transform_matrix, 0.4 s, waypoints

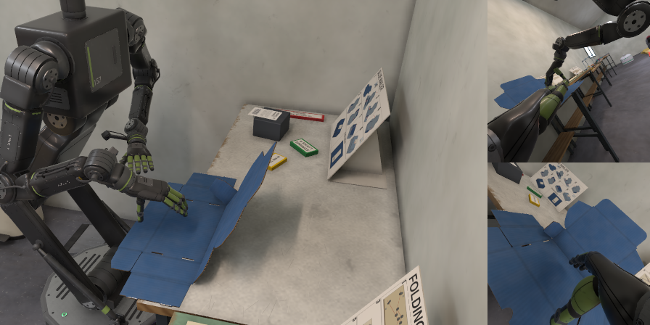R 359 -206 843, 17 9 -98, 86 48 19, 96, tips 15 -12 123, 21 106 124, 4 107 126, -13 107 122, -28 103 103. L 152 -6 772, 25 -59 -77, -46 62 -63, 28, tips 55 -104 74, 26 -141 101, 4 -153 102, -17 -145 97, -40 -121 88. Base. Camera 849 -1095 1614, -25 82 -52, 95 31 4
right matrix: -0.487 0.856 0.173 0.359 0.874 0.478 0.090 -0.206 -0.005 0.195 -0.981 0.843; gripper: 0.096; thumb: 0.015 -0.012 0.123; index: 0.021 0.106 0.124; middle: 0.004 0.107 0.126; ring: -0.013 0.107 0.122; little: -0.028 0.103 0.103
left matrix: -0.848 -0.465 0.255 0.152 -0.518 0.624 -0.585 -0.006 0.113 -0.628 -0.770 0.772; gripper: 0.028; thumb: 0.055 -0.104 0.074; index: 0.026 -0.141 0.101; middle: 0.004 -0.153 0.102; ring: -0.017 -0.145 0.097; little: -0.040 -0.121 0.088
base: 0.000 0.000 0.000

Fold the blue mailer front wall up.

right matrix: -0.462 0.884 -0.073 0.365 0.887 0.460 -0.037 -0.202 0.001 -0.082 -0.997 0.855; index: 0.021 0.106 0.125; middle: 0.004 0.107 0.125; ring: -0.013 0.107 0.121; little: -0.028 0.105 0.102
left matrix: -0.860 -0.451 0.240 0.159 -0.491 0.602 -0.630 -0.029 0.140 -0.659 -0.739 0.736; gripper: 0.027; index: 0.027 -0.144 0.097; little: -0.040 -0.123 0.085
